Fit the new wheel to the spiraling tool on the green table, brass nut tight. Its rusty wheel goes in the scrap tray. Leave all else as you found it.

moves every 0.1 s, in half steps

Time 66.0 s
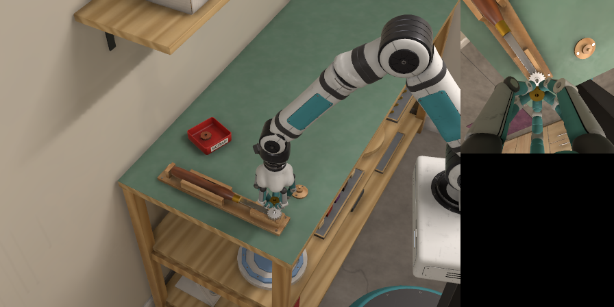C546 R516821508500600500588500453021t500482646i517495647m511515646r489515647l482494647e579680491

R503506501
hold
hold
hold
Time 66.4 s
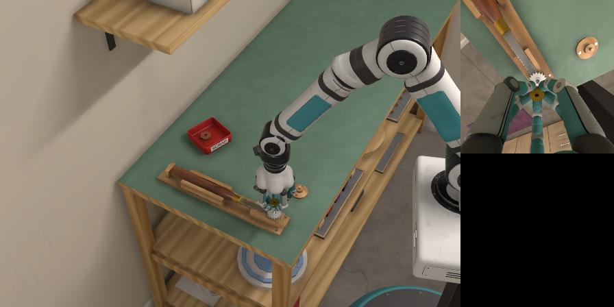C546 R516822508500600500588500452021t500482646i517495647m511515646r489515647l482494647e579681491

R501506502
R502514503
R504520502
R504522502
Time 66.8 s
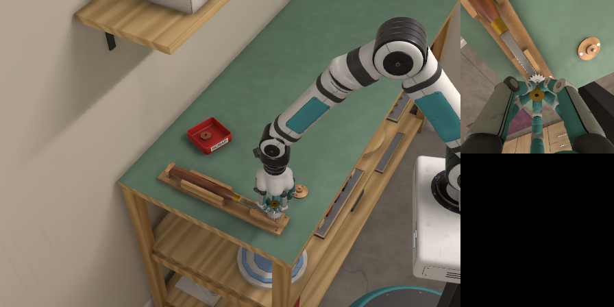C546 R516825508500600500588500452021t500482646i517495647m511515646r489515647l482494647e577682491

R504520502
R502516503
R503512501
R503508501
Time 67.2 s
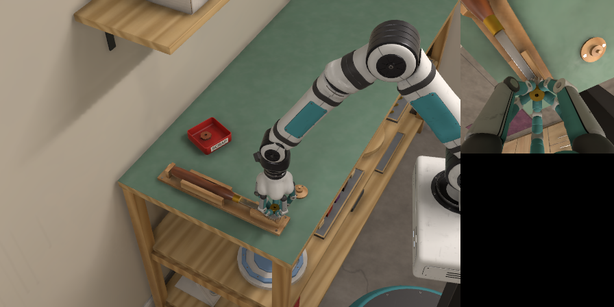C546 R516829508500600500588500452021t500482646i517495647m511515646r489515647l482494647e574684492

R503504501i486503492m494491495l513505493
hold
hold
R503500501500544500500
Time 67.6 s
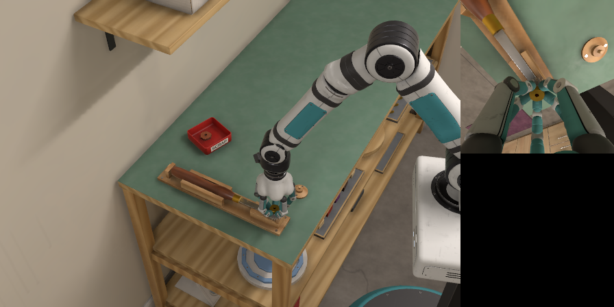C546 R516830508500600500588500452021t500482646i517494647m511515646r489515647l482494647e574684492

R503500501500588500500
R503498501500604500500
R503498501500604500500
R503500501500604500500
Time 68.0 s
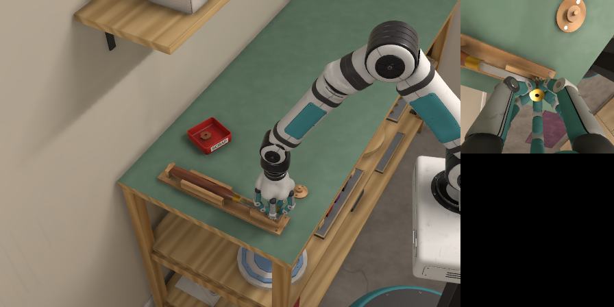C546 R516830508500600500534500406021t500482646i517494647m511514646r490516647l482495647e574684492

R503500501500604500500
R503500501500604500500
R501500502500604500500i486505492m493492494l513503493
R502498503498604501500
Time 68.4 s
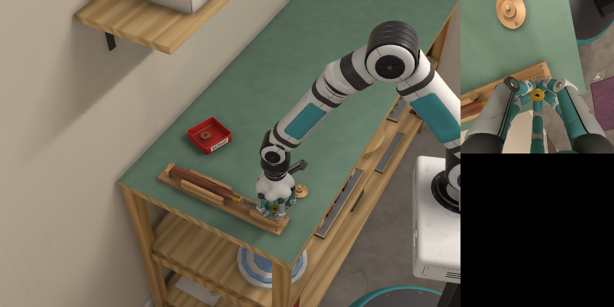C546 R516830508500600500457500410021t500482646i517494647m511514646r490516647l482495647e574685492

R502498503498604501500
R501500502500604500500
R503500501500604500500
R503498501500604500500
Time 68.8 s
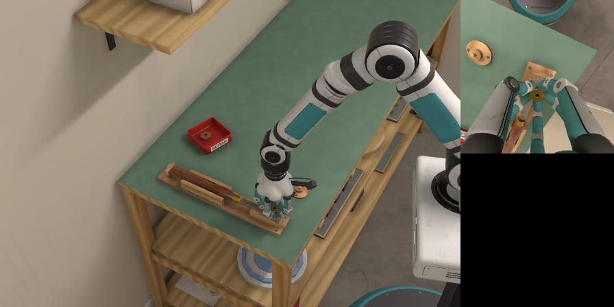C546 R516830508500600500406500467021t500482646i517494647m511515646r490516647l482495646e574684492

R501498502500606500500
R501500502500606500500
R501498502498604501500
R501498502498604501500
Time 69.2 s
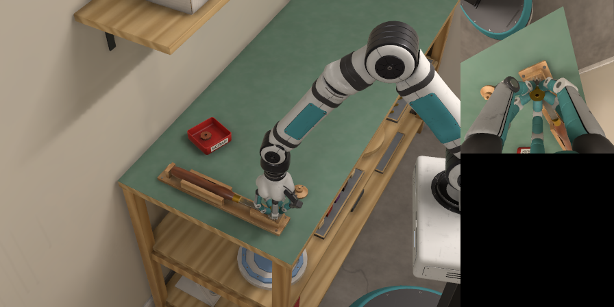C546 R516830508500600500410500544021t500482646i517494647m511515646r490516647l482495646e574685492

R503500501500604500500i486505492m492491495r506488493l513502493
R503500501500604500500
R504498502500604500500
R504498502500604500500
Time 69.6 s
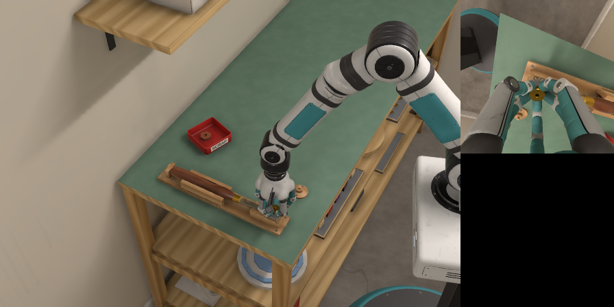C546 R516830508500600500469500595021t500482646i517495647m511515646r489515647l482494646e574685492

R503500501500604500500
R503500501500604500500
R504498502500604500500
R504500502500604500500
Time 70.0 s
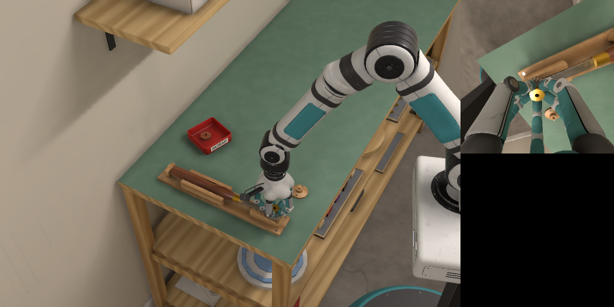C546 R516830508500600500546500589021t500482646i517495647m511515646r489515647l482494647e574685492

R503500501500604500500
R503500501500604500500t500508496i487504493m494492495r507490494l512503494
R503500501500604500500t500504499i494502498m497496498r503495498l505502498
R503500501500604500500t500499500i501500500m500501500r499500500l500500501
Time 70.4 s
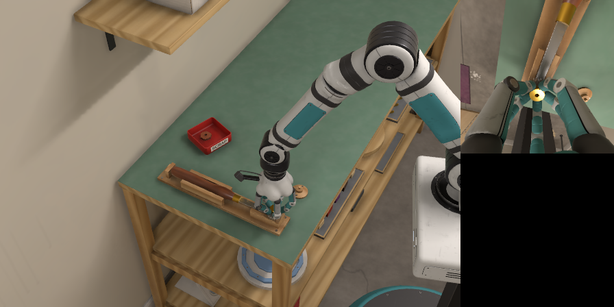C546 R516830508500600500595500530021t500481647i517494647m511515646r489515647l482494647e573685492

R503500501500578500500l499500500
R503500501500534500500m500501499r499501499
Rt500499500i501500500m500501500l499499499
Rt500498500i502500500m501502500r499502500l498499500
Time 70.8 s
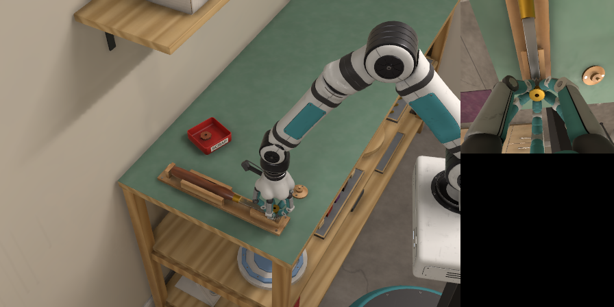C546 R516830508501600500600499496025t500479647i519494647m512516646r488516646l480494647e573685492

Rt500496499i504499499m502503500r498503500l496498499
hold
Rt500498500l498499500
R501498502500474500500
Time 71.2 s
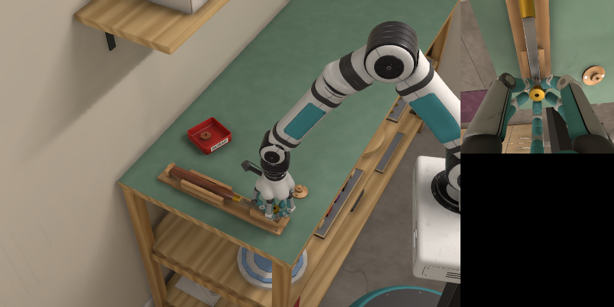C546 R516830508501600500600499498031t500476646i522493646m514519646r486519646l477492646e573685492

R501498502500432500500
R503498501501404502500l500501500
R503498501501396502500
R503498501500396500500
